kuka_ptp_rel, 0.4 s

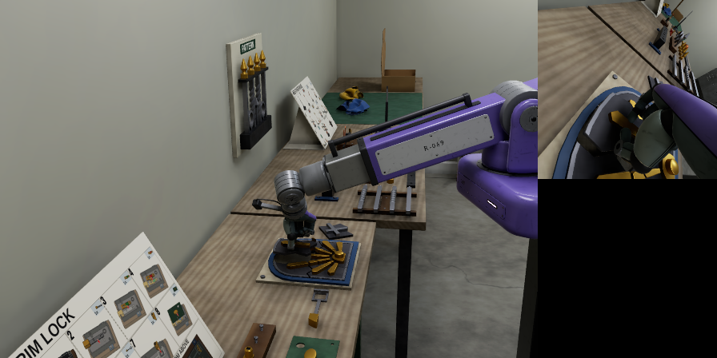R joints 10 71 67 -34 -80 109, 538 -193 43, 2 5 -100, -36 -93 -5, 0, tips 18 35 105, 19 60 104, 7 32 70, -8 29 64, -17 31 56. Torso joints 686. Base. Camera 733 1225 716, -9 -94 -32, -99 11 -4

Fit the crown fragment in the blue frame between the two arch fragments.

PTP_REL {A1 0.05, A2 -0.25, A3 0.8, A4 -0.08, A5 0.33, A6 -0.12}
GRIP(0.4)
